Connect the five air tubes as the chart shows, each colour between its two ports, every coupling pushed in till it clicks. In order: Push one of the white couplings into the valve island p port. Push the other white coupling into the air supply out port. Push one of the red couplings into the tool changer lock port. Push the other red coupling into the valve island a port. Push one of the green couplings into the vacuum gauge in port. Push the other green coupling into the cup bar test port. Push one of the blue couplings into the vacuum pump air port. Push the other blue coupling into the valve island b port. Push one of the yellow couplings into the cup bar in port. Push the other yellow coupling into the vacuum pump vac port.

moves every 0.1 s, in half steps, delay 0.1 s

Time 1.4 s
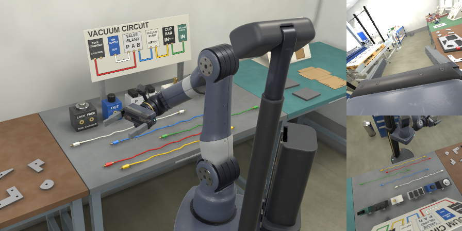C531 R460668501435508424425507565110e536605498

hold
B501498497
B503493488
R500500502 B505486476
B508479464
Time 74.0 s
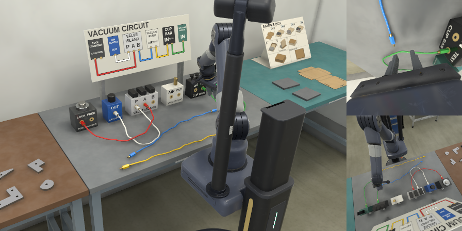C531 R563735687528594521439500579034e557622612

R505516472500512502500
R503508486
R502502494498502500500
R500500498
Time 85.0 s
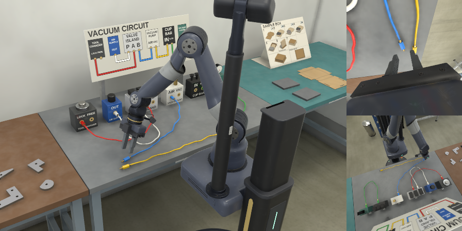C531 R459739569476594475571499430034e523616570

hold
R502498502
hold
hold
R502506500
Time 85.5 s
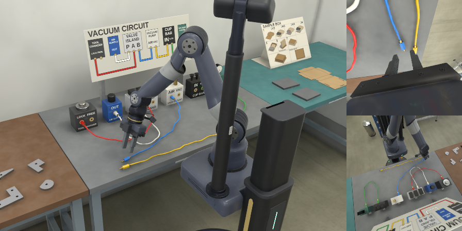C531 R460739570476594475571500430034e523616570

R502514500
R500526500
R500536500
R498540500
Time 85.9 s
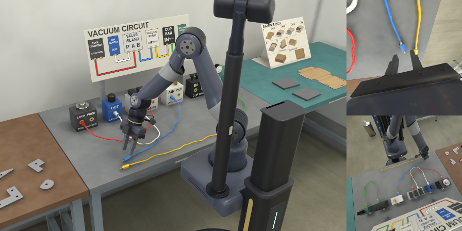C531 R460742570476594475572499430034e520617571

R500540500
R500530500
R500516500
R502506500
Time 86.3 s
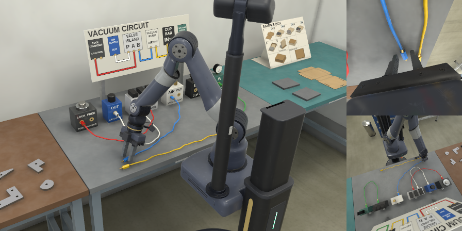C531 R459751570477594475571499430034e514622572

hold
hold
R502498502500500500466
hold
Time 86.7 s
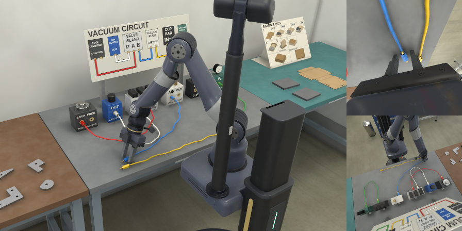C531 R459752570476594475572500430034e513622573

hold
hold
hold
hold
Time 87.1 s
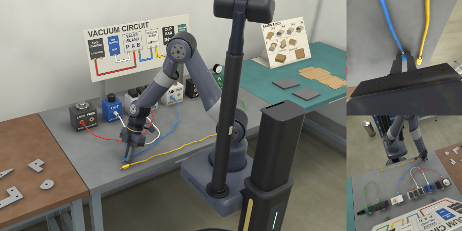C531 R459752570476594475572499430015e513622573

R502496500
R502484500
R502464502500502500500
R504438508500510500500
R507418516500520500500
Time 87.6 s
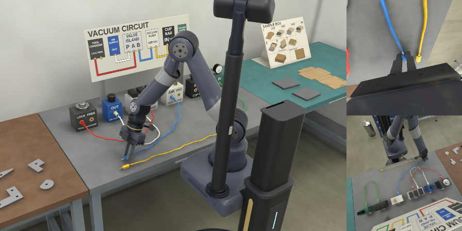C531 R459748570476594475571499430015e516620572

R507428516500518500500
R504452510500512500500
R502478504500506500500
hold
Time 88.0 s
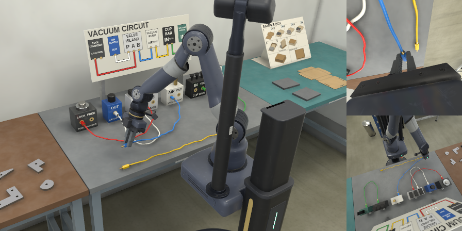C531 R460734573473594478562500422015e528613569

hold
hold
hold
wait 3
R504498508500506500500
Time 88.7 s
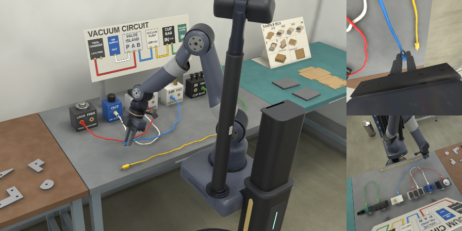C531 R460733573473594479561500421015e528613569

R509498522500514500500
R518498551500526500500
R527498577500538500500
R534496597502550500500
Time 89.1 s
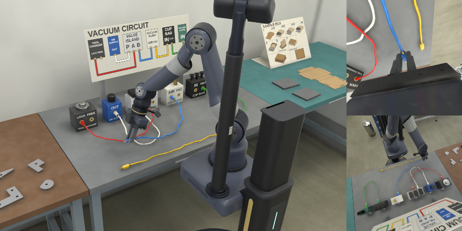C531 R462733581470594483549499413015e530612570

R536496609502558500500
R541496616500560500500
R541498616500560500500
R541496618502562498500
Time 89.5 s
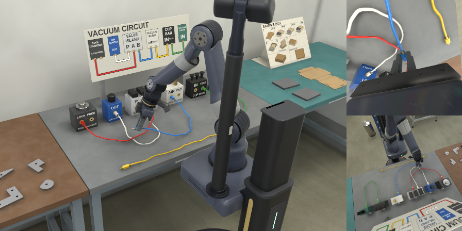C531 R470732605465594496508499400015e535611576

R541496616502560498500
R543496616502560500500
R543498616502560500500
R543498614502560498500
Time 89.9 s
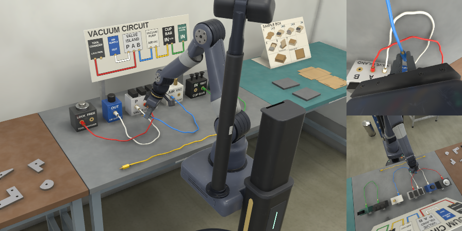C531 R479731630468594512463499407015e538612583

R538502609502556498500
R530510599502550500500
R522520589502544500500
R513526572500536500500
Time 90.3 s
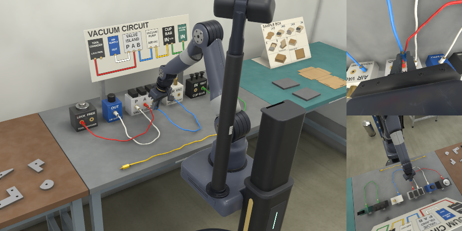C531 R486733653475594524430500429015e538615592

R506528558500528500500
R504522540502518500500
R503514524502510500500
R500508512500506500500
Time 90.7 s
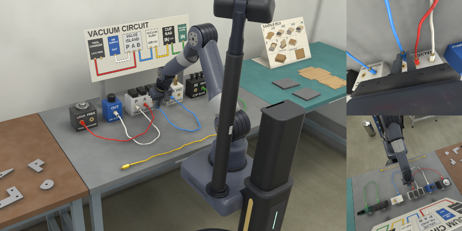C531 R488739664480594528418500443015e534621600

hold
R502498500
hold
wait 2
R502502508
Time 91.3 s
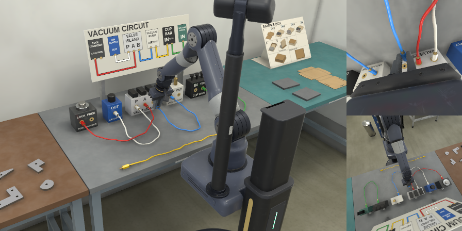C531 R488740666481594528417500445015e534622602

R503504516
R503504526
R503504530
R497502526
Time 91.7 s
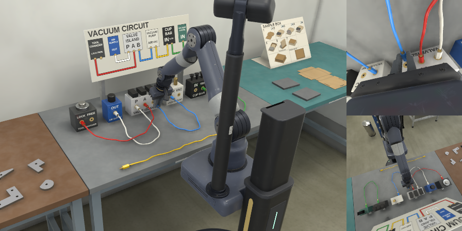C531 R488741670481594528417500445015e533624604

R493500520
R491498518
R491498518
R489498518
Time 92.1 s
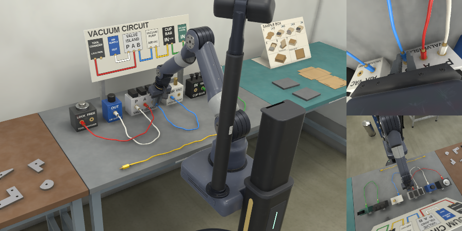C531 R486741675481594528417500445015e532626607

R489498518
R489498518
R489498518
R493498514
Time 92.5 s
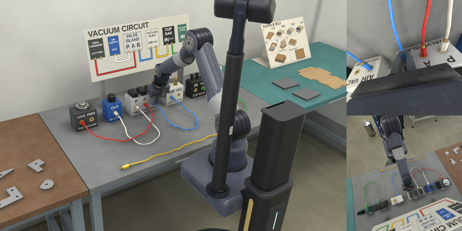C531 R485741677482595527417500445015e531628609

hold
hold
R496498506
R500498500504502502514
R502498500504500502512
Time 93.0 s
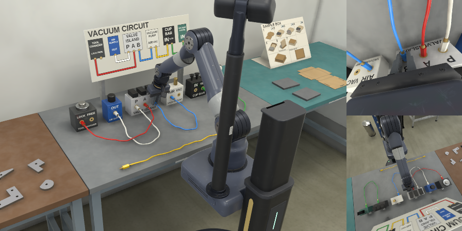C531 R485741677482594527417500445015e531628609

hold
hold
R502496498
R504490494
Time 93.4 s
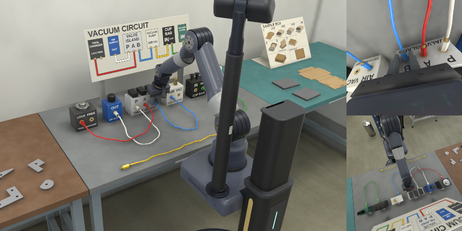C531 R485741677481594529417500445027e531628608

R510478488500502500500
R521460477500504500500
R535446467500508500507
R560448460500522500500
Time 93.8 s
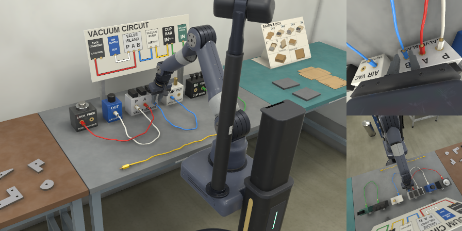C531 R488735673482594529415500447027e534624605

R586464456500538500500
R602484458500550500500
R609496462500556500500
R613502461500558498500
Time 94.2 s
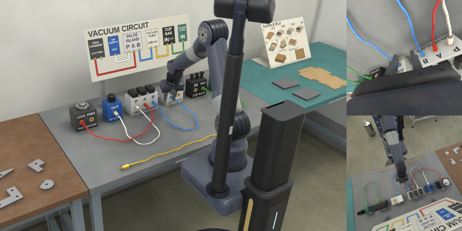C531 R506729664491594534403500474034e543615594

R615504461502558498500
R615504461502558500500
R612504459500558500500
R612504459500558498500
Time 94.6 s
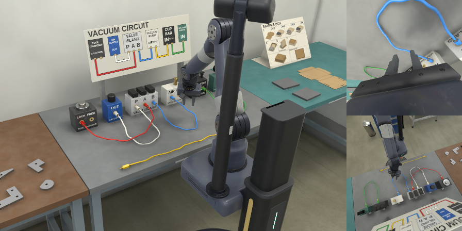C531 R531729656505593535402499518034e551610586

R612504459500558498500
R612506457500558498500
R612510457500558498500
R604518458500552498500
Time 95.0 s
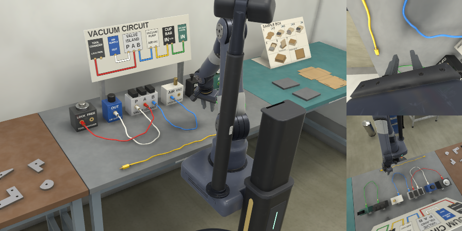C531 R556730647520593530418499558034e558607581

R598524460500546498500
R585530465500536498500
R567532471500526498500
R543524482500516498500
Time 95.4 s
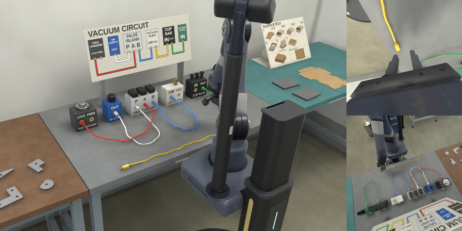C531 R575736639528593522440500580034e563607582

R526516491500508498500
R512508494500504498500
R506504498
R502500500
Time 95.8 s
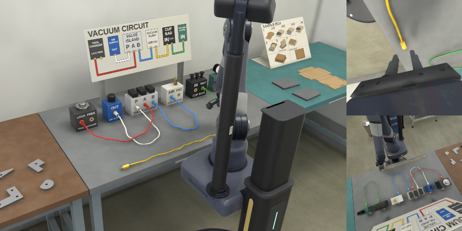C531 R580739636531593520445500583034e564608586

hold
hold
R500506500
R500514500
R500526500
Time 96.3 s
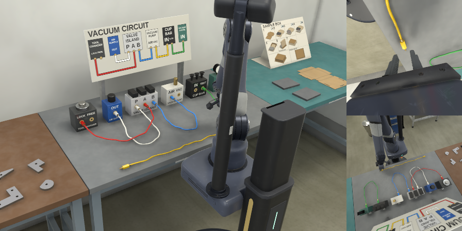C531 R580740637531593520445500583034e564609587

R500536502
R500540502
R502538502
R502528500
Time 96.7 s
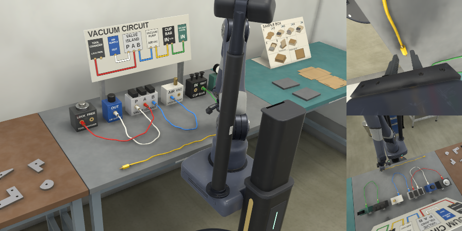C531 R580747637531593520445500583034e564612596

R500516500
R500506500
hold
hold
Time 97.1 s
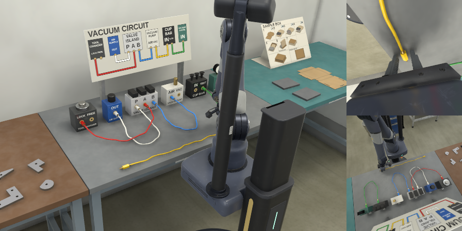C531 R580751637531593520445500583034e564615601

R500500498500498500466
hold
hold
hold
